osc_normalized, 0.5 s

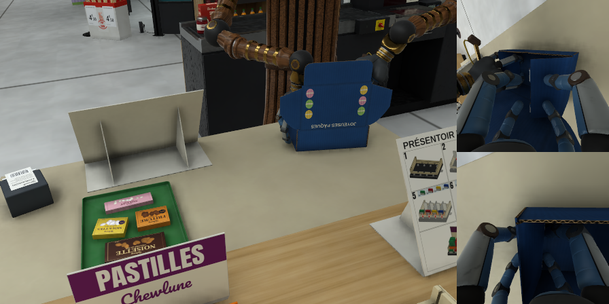R 656 43 22, 1 -3 -100, 48 88 -2, 69, tips 0 -44 179, 44 1 178, 0 44 178, -44 0 179. L 603 225 153, 16 -55 -82, -84 36 -40, 70, tips 0 45 178, 45 0 179, 0 -45 179, -45 0 179. Base. Camera 2055 139 735, -85 -22 -49, -23 97 -5

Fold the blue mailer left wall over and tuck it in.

[0.003, -0.003, -0.002, 0.000, 0.000, 0.000, 0.20, 0.000, 0.000, 0.000, 0.002, -0.009, 0.006, 0.000, 0.000, 0.000, 0.000, 0.000, 0.000, 0.053, -0.186, -0.336, 0.376, 0.102, -0.002, 0.28, 0.000, 0.000, 0.000, 0.000, 0.000, 0.000, 0.000, 0.000, 0.000, 0.001, 0.009, -0.002, 0.000, 0.000, 0.000]
